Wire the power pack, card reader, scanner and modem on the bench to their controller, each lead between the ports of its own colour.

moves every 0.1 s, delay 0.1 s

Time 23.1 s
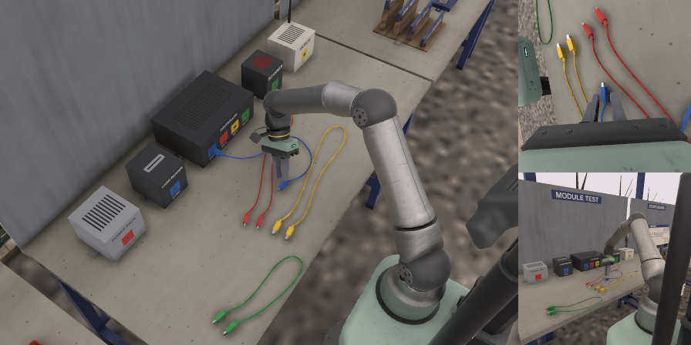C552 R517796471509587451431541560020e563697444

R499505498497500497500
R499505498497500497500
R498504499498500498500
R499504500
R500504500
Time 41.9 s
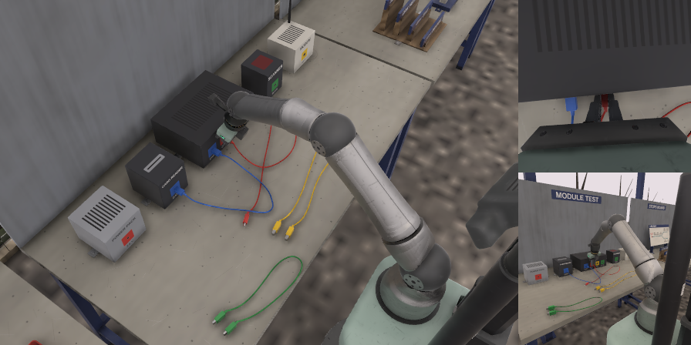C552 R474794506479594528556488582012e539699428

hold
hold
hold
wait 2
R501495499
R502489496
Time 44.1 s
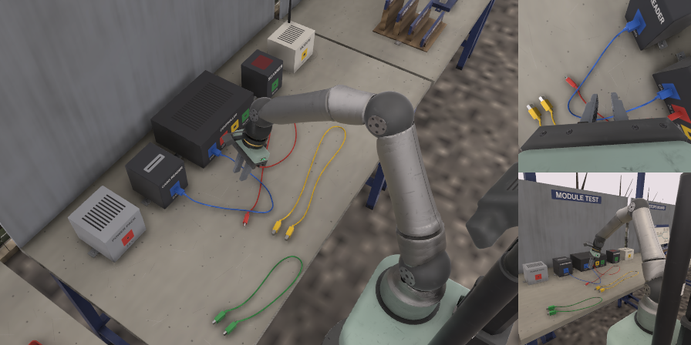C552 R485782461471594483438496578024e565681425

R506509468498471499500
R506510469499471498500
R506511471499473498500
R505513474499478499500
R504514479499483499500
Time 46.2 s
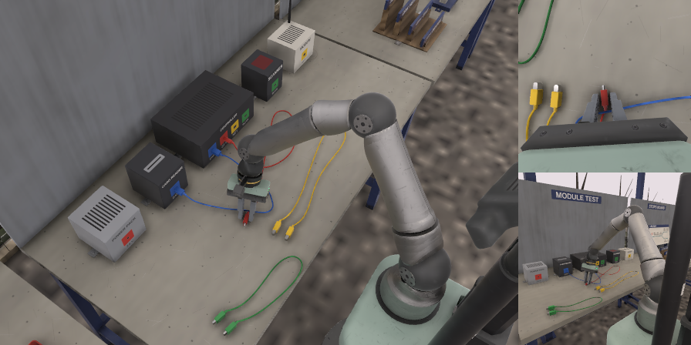C552 R490802439492594468403500524021e559688432

R500500500500500500500
hold
hold
R500503500
R500506500
R500508500
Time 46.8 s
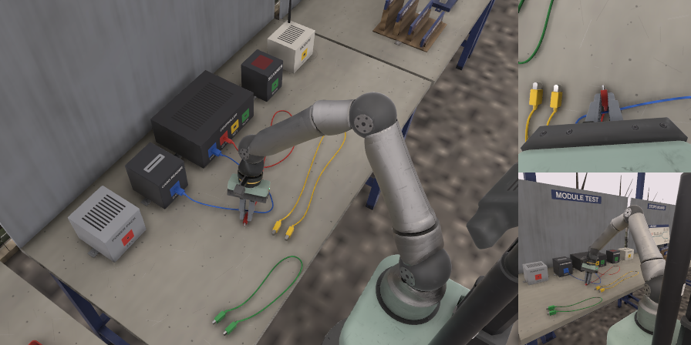C552 R490802438492594468403500524012e559688432

R500509500500500500490
hold
hold
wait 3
R497506496
R494503491
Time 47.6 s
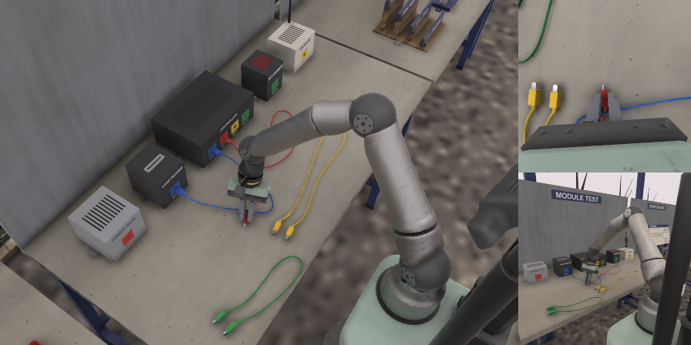C552 R490802439492594468403500524012e559689432

R486499482500504499500
R479493476499509499500
R475489477499517498500
R473488480499524497500
R471488481498527497500
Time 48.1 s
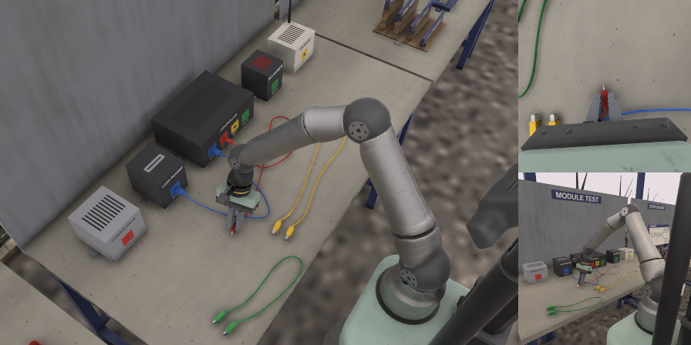C552 R480799428488594469410503542012e555687427

R470489482497528498500
R469490484497528498500
R468490484497528498500
R467491485497529498500
R467492486497529498500
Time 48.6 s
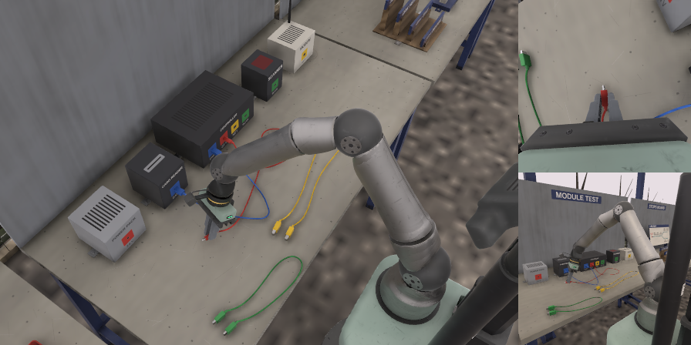C552 R464793419477594473444510582012e549685417

R467493488497528499500
R466493489497529500500
R465494490496529500500
R465495490496529500500
R464497492496529500500
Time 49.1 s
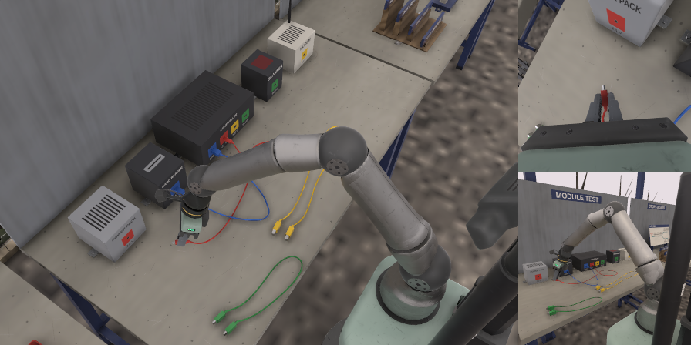C552 R445790412466593483496517599012e540687406

R464498493497528501500
R465500496497528502500
R466502498497527502500
R468505501497522502500
R472508503498516501500
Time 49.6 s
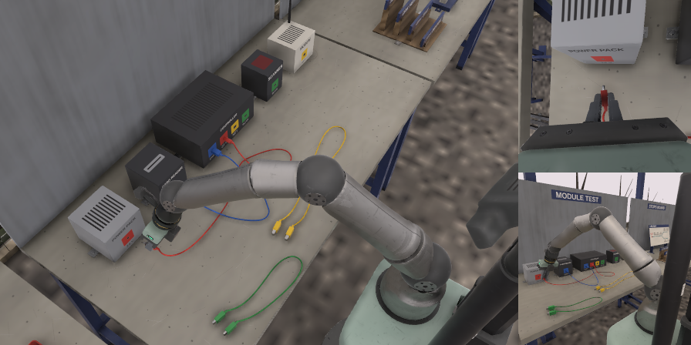C552 R427789409460591495541523588012e529693393

R480507505499509501500
R488506504500504501500
R495503503
R499502501
hold
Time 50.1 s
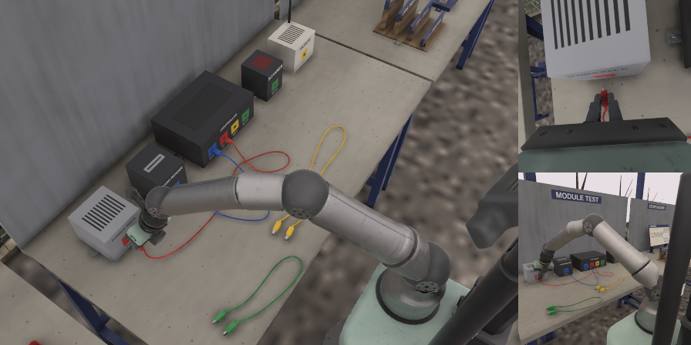C552 R418793410458591500555525580012e522701390

hold
R498500503
R496500506
R494500507
R494500505
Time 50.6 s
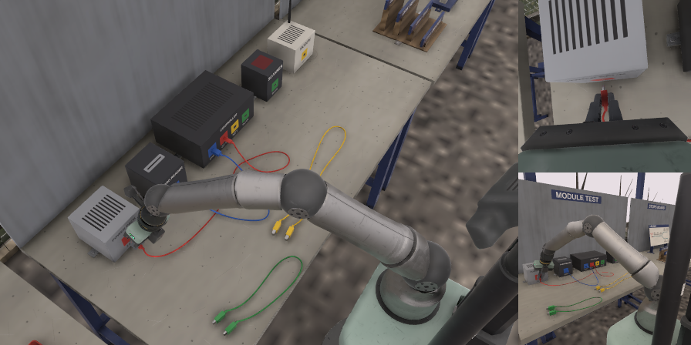C552 R417793412458591500554525580012e521702390

R495501503
R496500502
R496499503
R495500504
R494500506
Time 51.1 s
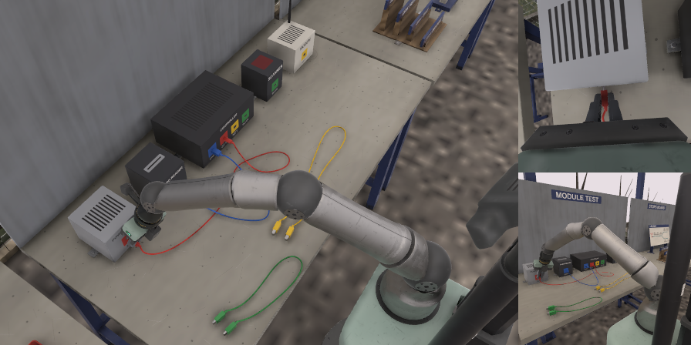C552 R414793414459591500555525580012e519704392

R493500507501500501500
R491500508
R490500510
R491500509
R493500508502501503500
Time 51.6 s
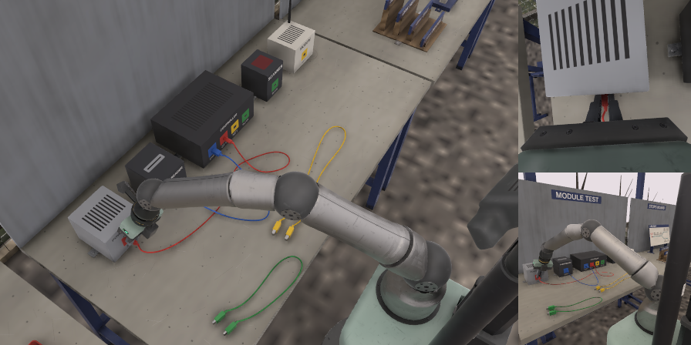C552 R413793415460592499554524581012e517707393

hold
hold
R495500505
R498500502501501502500
R500500500
R501500499
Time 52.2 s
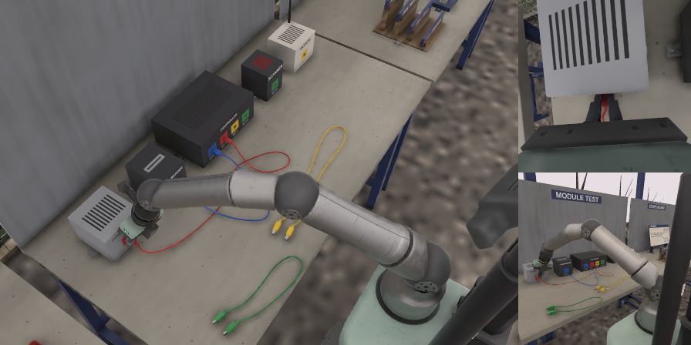C552 R413793415459591499554525580012e518706393

R501500498
hold
hold
R501500499500500500512
R500500500
hold
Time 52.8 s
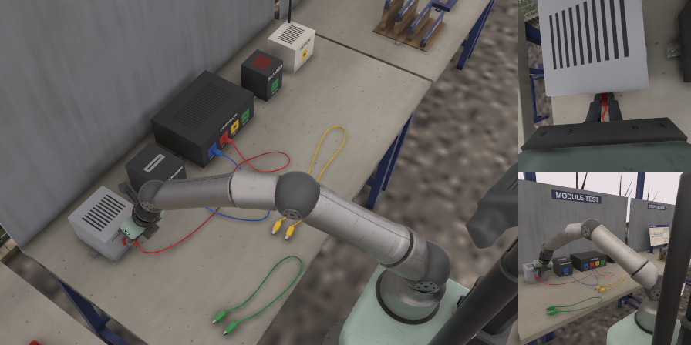C552 R413793415458591500554525580020e518706392

hold
hold
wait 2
R503494500
R507488500
R516481501500498499500
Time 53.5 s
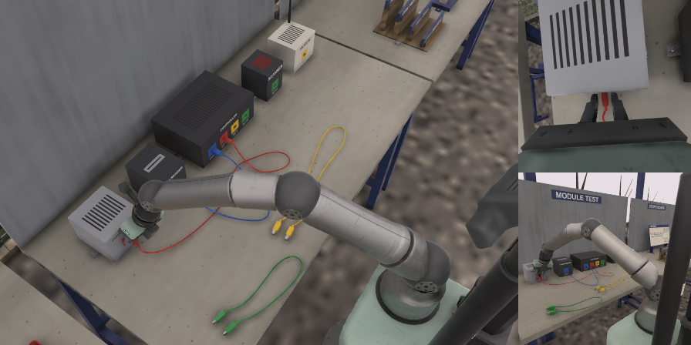C552 R413792415458591500554525580024e519705392

R526477503501495499500e521474498
R538477505504487498500
R545481505506480496495
R548487506507475496500
R549491506507473497500
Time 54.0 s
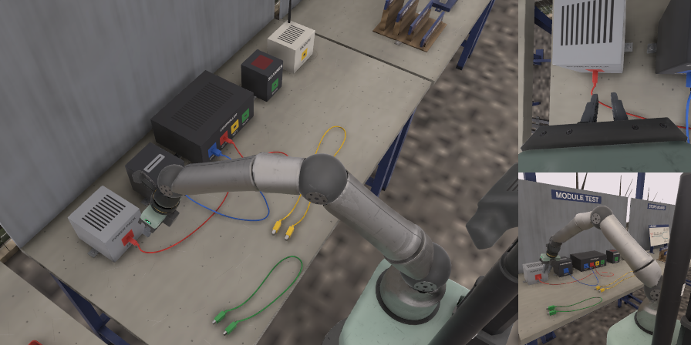C552 R429781417461592498539519590019e531691393

R549494507508473497500
R549497507508473498500
R549499506508473499500
R549500507508473500500
R549502507508472500500
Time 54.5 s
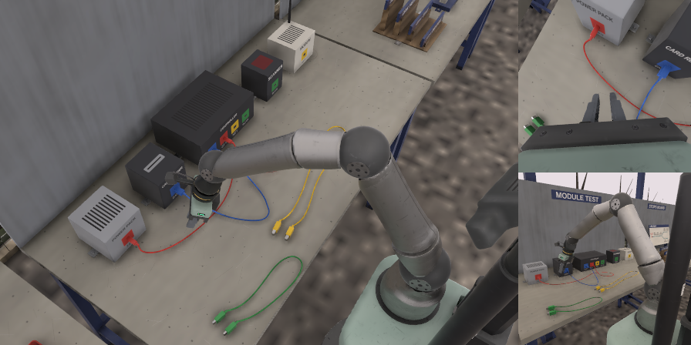C552 R456778421466594494490503599019e551678399

R549504507508473501500
R549505507508473503500
R549506507508473503500
R548508507507473504500
R548510507507472505500
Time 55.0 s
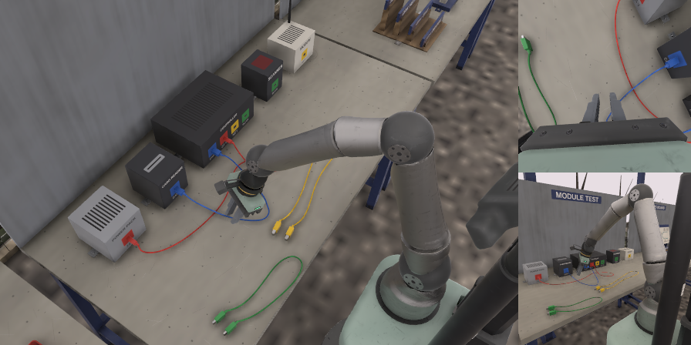C552 R484780426466594491443487581019e569670401

R548512507506472505500
R545513506505474506500
R539516506504479505500
R533518505503486503500
R521517503501492502500
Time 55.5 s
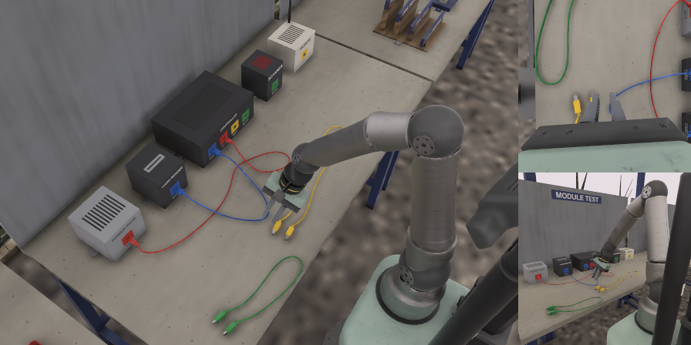C552 R508787430462591483415472544019e581668403

R510513501
R503507501
R501502500
hold
hold
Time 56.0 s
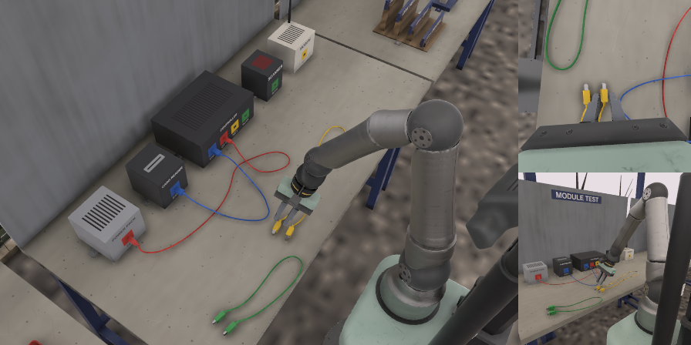C552 R514793431462590481412471538019e582669407

R499506500502501503500
R499511499504502507500
R500511500504502507500
R500509500503501505500
R500510499502501504500e512506521
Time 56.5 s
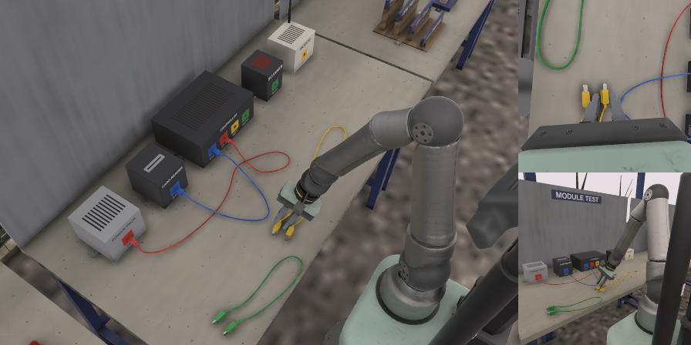C552 R514797431454588487416462538019e583670410

R500508499502501504500e522509529
R500505501e520509526
R499505501
R500505500
R500503500
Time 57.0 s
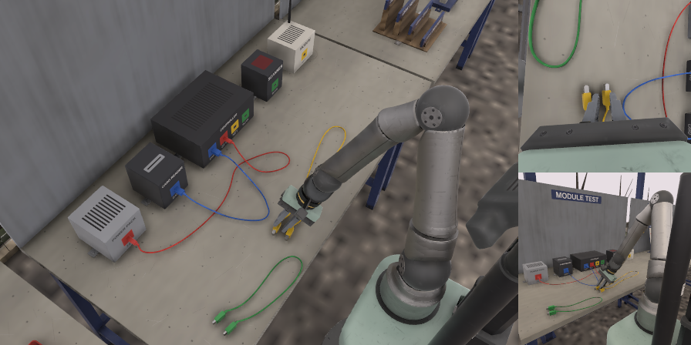C552 R514801431450586489418457538019e590674422

R498502501501501502500
R495502502
R494503503499500499500e493503505
R493503503497500495500e475496489
R495503502495500491500e464494479
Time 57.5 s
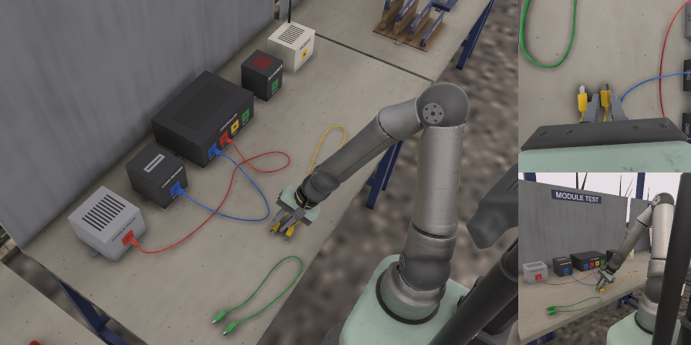C552 R512801432449585489419457539020e591676426

R496503501494500487500e463496479
R496502502493500485500
R496502502492500484500
R497502502492500483500
R497499502492500483500
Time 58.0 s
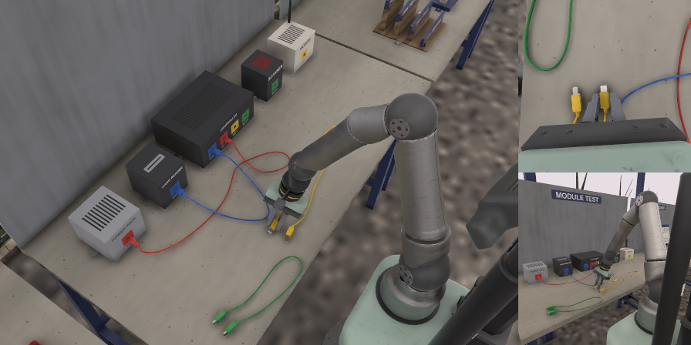C552 R509802432472593478411484542019e574675417

R498497501494500488500
hold
R501500500499500499500
hold
R500500501500500500494
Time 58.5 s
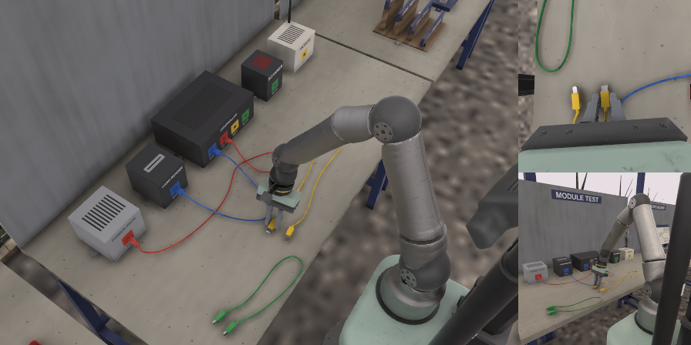C552 R509801433486595471410500543019e566677418

hold
R499500500
hold
R500502500
R500504500
R500507500
R500509500
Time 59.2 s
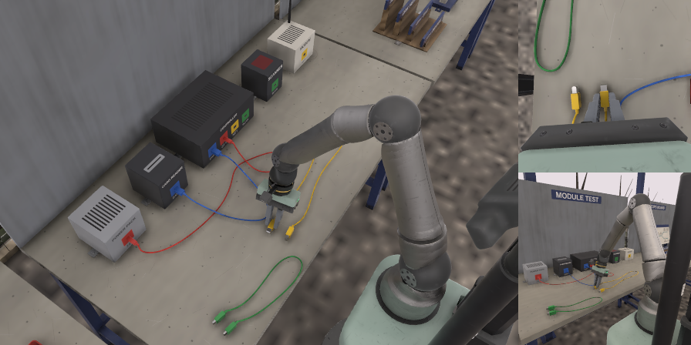C552 R509802433486595471410500543015e566677418

R500510500500501499490
hold
hold
hold
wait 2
R500499500
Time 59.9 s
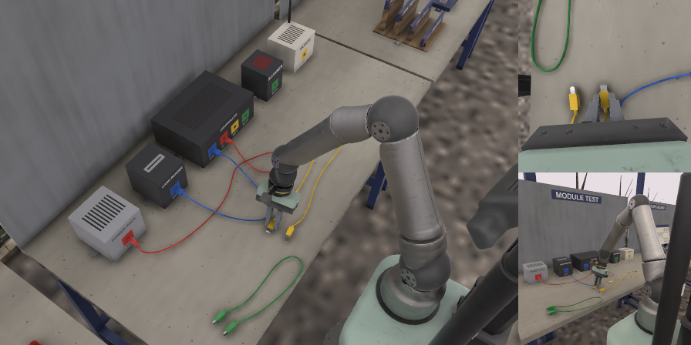C552 R509803433486595471410500543015e565678419

R500492502
R499480509501503500500
R498471518500509500500
R498471528500517500500
R496476537500524500500
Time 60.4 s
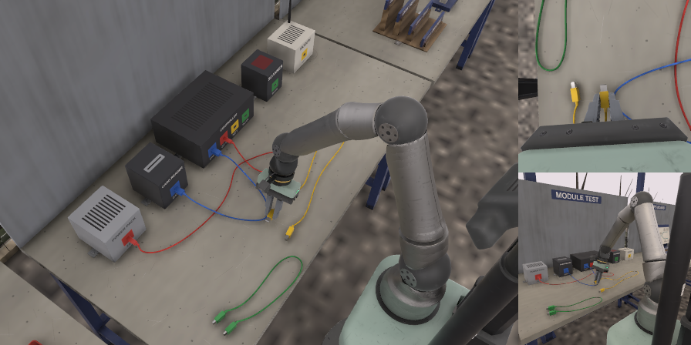C552 R508794439484595473415500552015e568675416

R495482541500527501500
R494487544500528501500
R494491546500529500500
R493494546500529500500
R493496546500529500500
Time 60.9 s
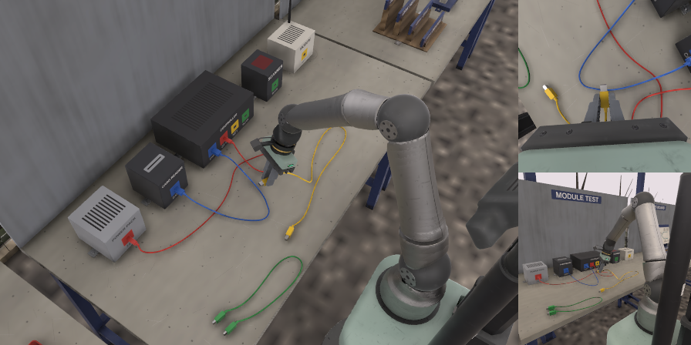C552 R504786462472595485453500588015e570675417

R493498546500529500500
R492500546500528500500
R491502546501528500500
R490504545501529501500
R489506544501529501500
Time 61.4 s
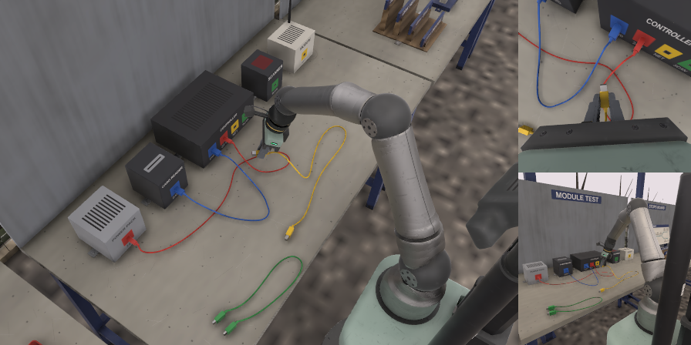C552 R499785488468595502505500600015e564681424

R487508544501528500500
R486510542500527500500e470523510
R485512536500522500500
R485513530501516500500
R488512520501509500500
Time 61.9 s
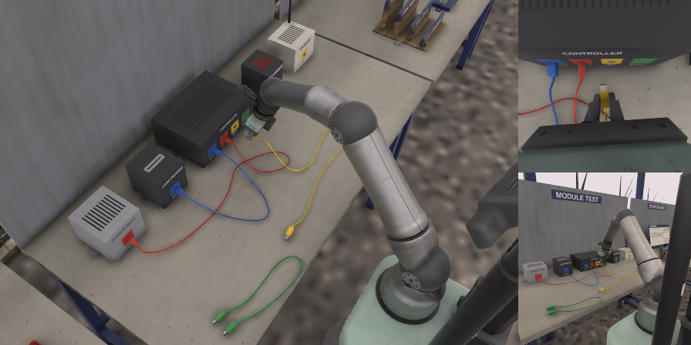C552 R492790508472595515548500588015e550693430

R491508510
R496504505
hold
R500500500
hold
R499499500
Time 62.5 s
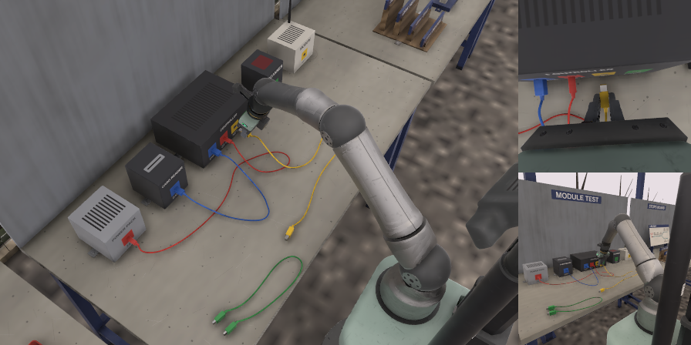C552 R488794514473595518555500583015e545699433

R497499503500501500500
R495500506500501501500
R494500506
R495500505
R495500504
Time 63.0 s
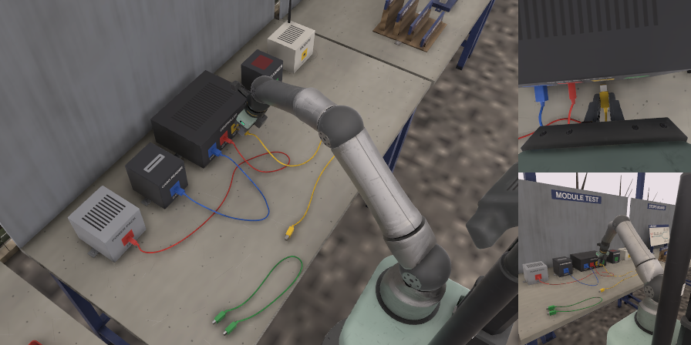C552 R486793516472594519556500583015e544700434

R495501504
R494500504
R494500503
R495499502
hold
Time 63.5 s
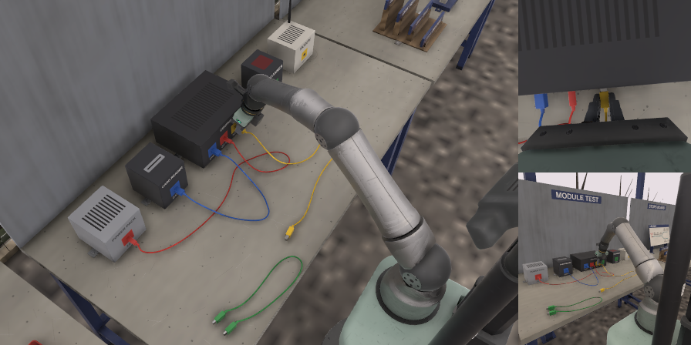C552 R484794518473595518556500583015e542703436

hold
hold
R499499500
R500499500500500501515
hold
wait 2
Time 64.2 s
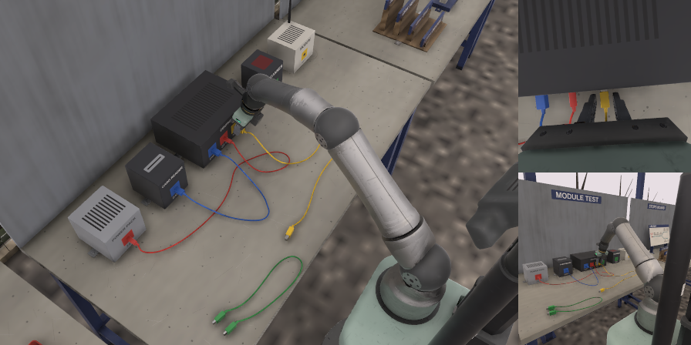C552 R483793518472594518556501583030e543703436

R500501500502500499500
R500501500510498498500
R500500499519496498500
R501499499524495498500
R502499500525495497500
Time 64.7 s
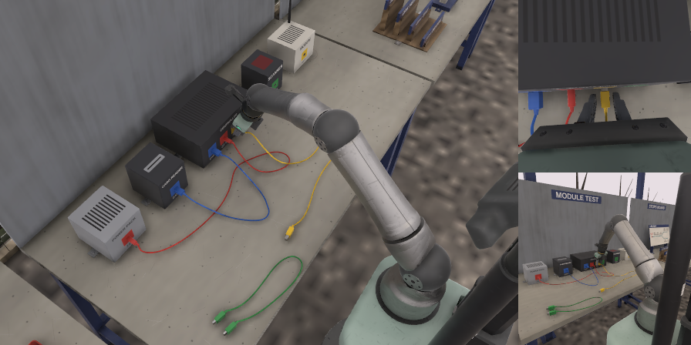C552 R483794518473591531553487584030e541700431

R501500500524495497500
R500499499524495497500
R500499500524495497500
R500500500524495497500
R501500501524495498500
